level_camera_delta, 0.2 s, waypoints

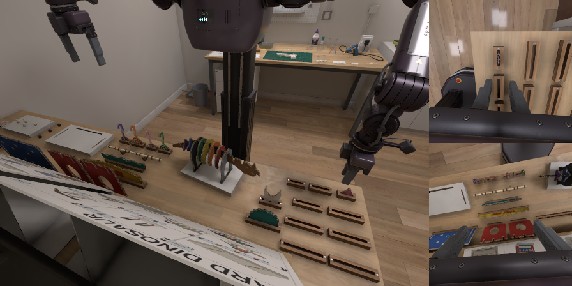R -394 161 619, 0 100 0, 90 0 -44, 110. L 390 487 403, 0 100 0, -44 0 -90, 29. Base. Camera 586, -3 64 77, 100 5 0

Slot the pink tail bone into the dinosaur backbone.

R500500500500500500500 L528514492500492500500 B500500500
